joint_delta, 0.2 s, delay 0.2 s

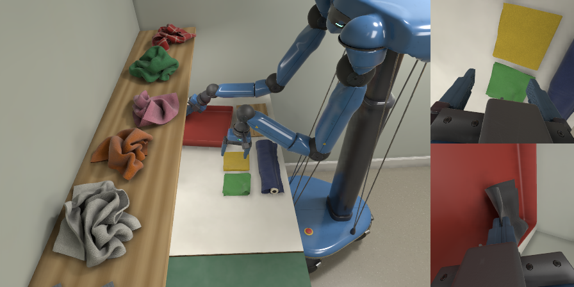R joints 8 22 65 -1 -39 -89, 728 -310 805, 74 -12 -66, 66 -10 75, 4. L joints -17 4 116 -4 -107 -74, 474 108 877, 24 0 -97, -97 0 -24, 90. Torso joints 661. Base. Camera 473 1094 1855, 6 -73 -68, -100 -1 -8

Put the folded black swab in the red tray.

R500489496501511499498 B500500500
